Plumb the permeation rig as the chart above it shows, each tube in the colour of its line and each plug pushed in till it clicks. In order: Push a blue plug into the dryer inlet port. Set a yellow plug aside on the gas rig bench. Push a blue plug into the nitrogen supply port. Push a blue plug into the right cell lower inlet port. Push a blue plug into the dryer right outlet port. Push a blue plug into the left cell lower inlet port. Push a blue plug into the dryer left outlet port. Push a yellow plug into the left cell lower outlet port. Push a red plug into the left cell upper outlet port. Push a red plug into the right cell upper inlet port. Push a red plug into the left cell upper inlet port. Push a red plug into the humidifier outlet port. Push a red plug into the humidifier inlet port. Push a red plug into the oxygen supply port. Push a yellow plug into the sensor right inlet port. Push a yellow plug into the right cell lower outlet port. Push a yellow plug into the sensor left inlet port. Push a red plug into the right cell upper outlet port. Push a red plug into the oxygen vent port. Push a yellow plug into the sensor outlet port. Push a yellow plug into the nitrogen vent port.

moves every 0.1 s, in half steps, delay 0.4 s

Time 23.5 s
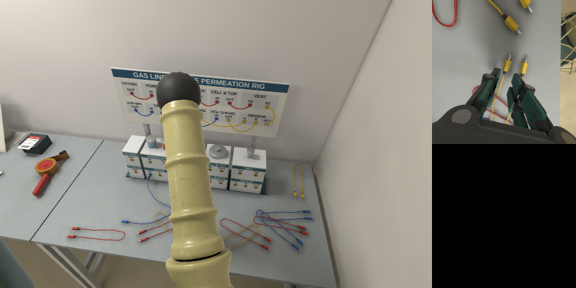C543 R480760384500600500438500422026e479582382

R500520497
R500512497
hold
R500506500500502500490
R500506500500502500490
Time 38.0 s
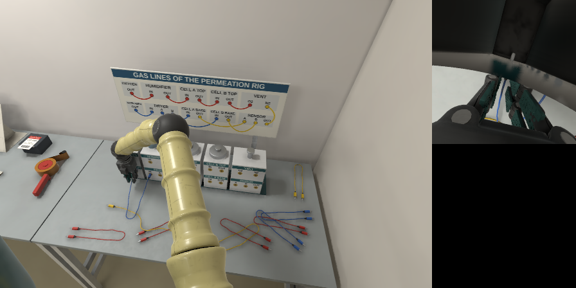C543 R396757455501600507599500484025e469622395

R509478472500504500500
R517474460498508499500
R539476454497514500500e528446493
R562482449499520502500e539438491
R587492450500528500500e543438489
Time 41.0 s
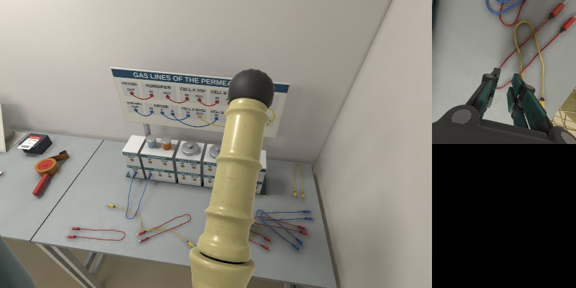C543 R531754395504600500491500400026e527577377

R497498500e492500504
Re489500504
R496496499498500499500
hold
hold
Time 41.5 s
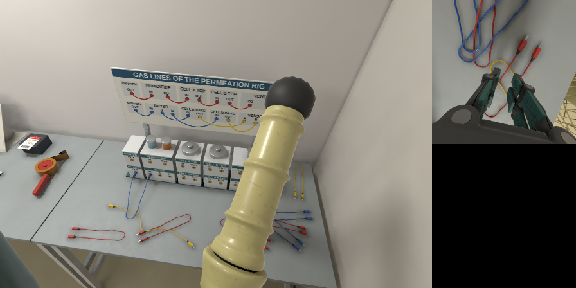C543 R553755388503600499470500405026e546578371

hold
hold
R493498500
R494498501
hold
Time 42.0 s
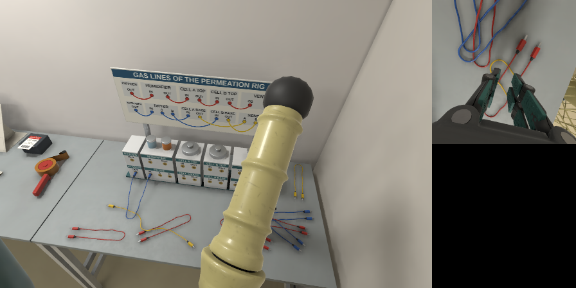C543 R552754388504600498469499405026e546577371

hold
hold
hold
hold
hold
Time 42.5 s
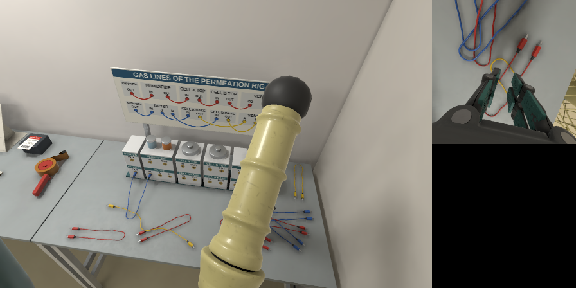C543 R552754388504600498469500405026e545578371

hold
hold
hold
R550500482500516500500
R599502466500530500500
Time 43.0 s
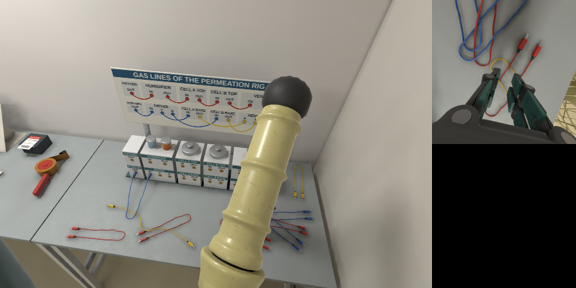C543 R552754388504600498469499405026e545578371

R621504457502534501500
R621504460502534501500
R610504465500532500500
R602506463498532499500
R584508467500526497500
R559510477501518498500
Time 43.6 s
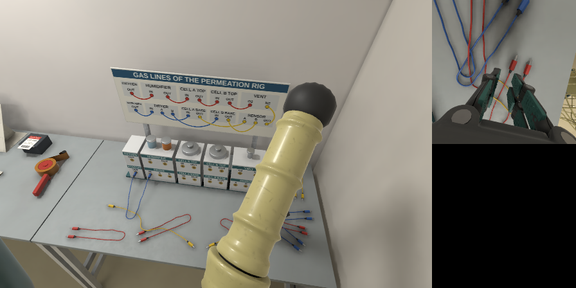C543 R569755382504600498453500412026e561578363

R531510488501510498500
R512508494500504497500
hold
hold
hold
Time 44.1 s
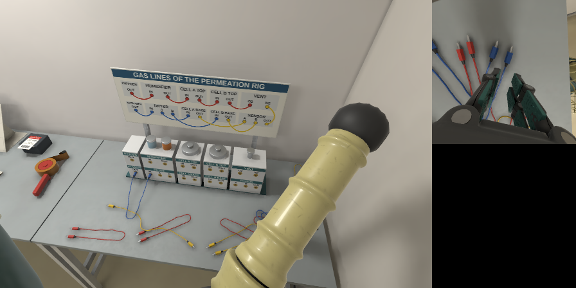C543 R595757373502600497432499427026e581582349

hold
hold
hold
R500502503
Re509504494
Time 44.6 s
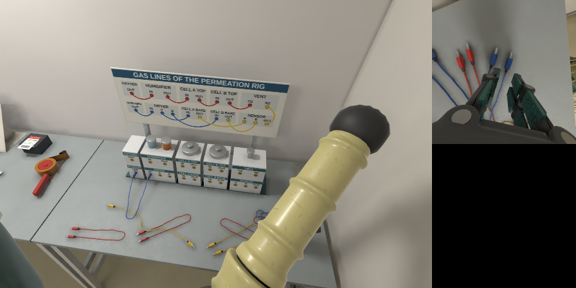C543 R597758373503600497431500428026e581583350

R501502498
hold
R497496498
hold
hold
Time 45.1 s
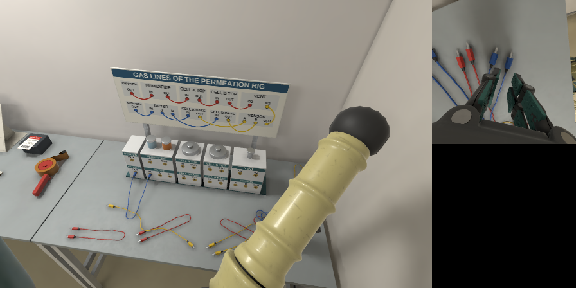C543 R597759373503600497431500428026e583584349

hold
hold
hold
hold
hold
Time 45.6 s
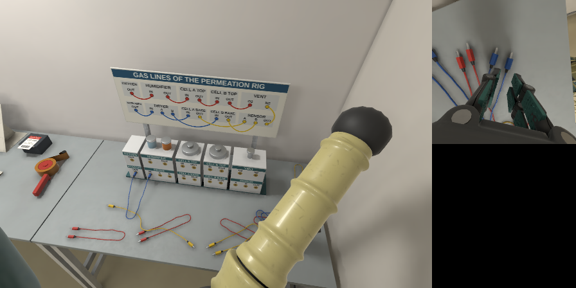C543 R597759373503600497431500428026e582583349

hold
R498498499
R500498497
hold
hold
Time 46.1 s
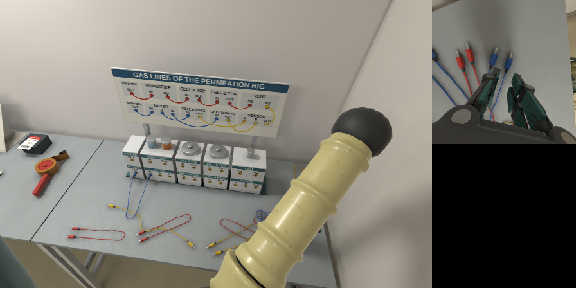C543 R597759373503600497431500428026e583584349

hold
hold
R498508499
R500518497
R498528496
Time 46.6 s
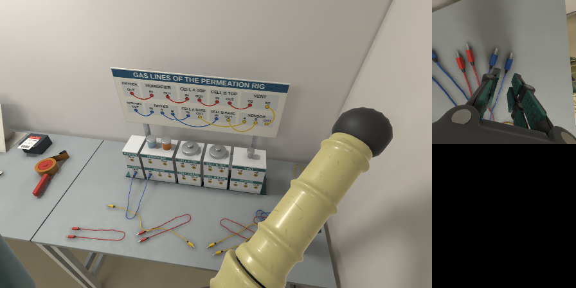C543 R597759372503600497431500428026e583584349

R498536496
R498536496
R500530497
R500518500
R498510499
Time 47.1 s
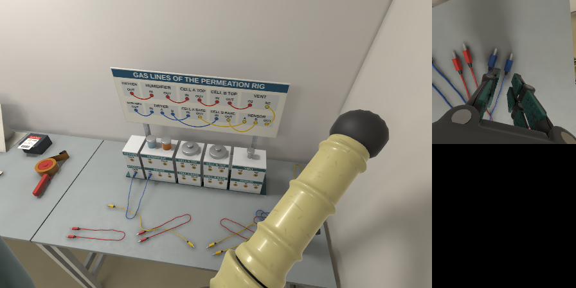C543 R597763372503600497431500428026e583587351

hold
R497502498500498500500
hold
R498502499500500500490
R498502499500500500490
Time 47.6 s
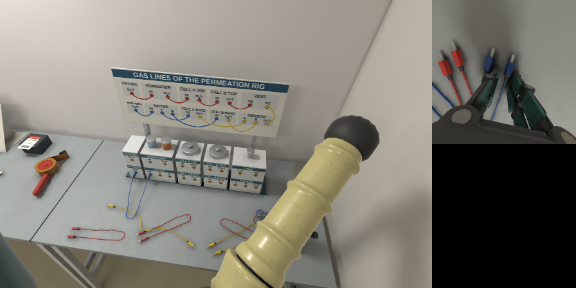C543 R597770372503600497431500428025e584593354

R498502499500500500490
R498502499498500499492
R498502499498500499493
R498502499500500500493
R498502499500500500493
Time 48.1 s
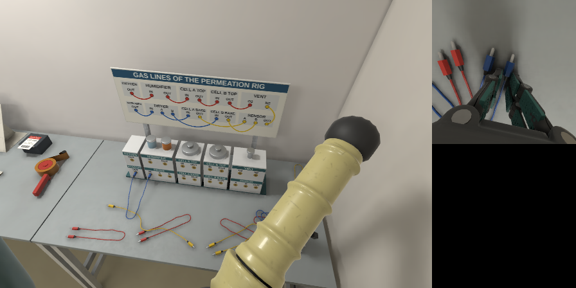C543 R597770372503600498431500428016e584594354

hold
hold
R497490500
R496478502500498500500
R484464511500490500500
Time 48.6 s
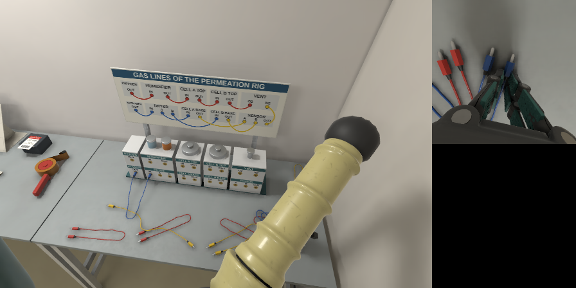C543 R597770372503600498431500428013e584594354

R467454521500480500500
R444450536498466499500
R424454549498454499500e454462516
R411460561500444500500
R405464564502440501500
